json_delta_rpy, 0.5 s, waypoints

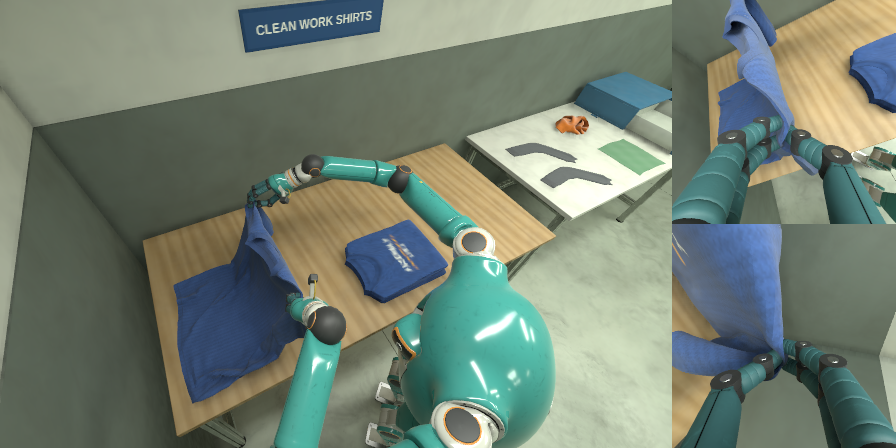R 720 -202 348, 72 48 -51, 41 30 86, 0, tips 0 -9 146, 12 3 147, -12 3 147. L 438 59 342, 48 -46 -75, -86 -43 -28, 0, tips 0 5 146, 12 -5 147, -12 -4 147. Base. Camera 254 394 1099, 19 -62 -76, -94 -33 4

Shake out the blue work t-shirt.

{"right": {"position": {"x": -31.0, "y": -32.2, "z": -40.0}, "rotation": {"roll": -8.7, "pitch": 2.0, "yaw": 17.1}, "thumb": {"thumb_x": 0.0, "thumb_y": 29.5, "thumb_z": -18.3}, "index": {"index_x": 0.0, "index_y": -23.0, "index_z": -13.4}, "middle": {"middle_x": 0.0, "middle_y": -23.6, "middle_z": -13.3}}, "left": {"position": {"x": -31.0, "y": -32.2, "z": -40.0}, "rotation": {"roll": 1.6, "pitch": 5.6, "yaw": 4.0}, "thumb": {"thumb_x": 0.0, "thumb_y": -29.7, "thumb_z": -19.8}, "index": {"index_x": 0.0, "index_y": 23.0, "index_z": -13.3}, "middle": {"middle_x": 0.0, "middle_y": 23.9, "middle_z": -13.9}}, "base": {"forward": -0.1, "left": 0.0, "turn_left": 0.0}}
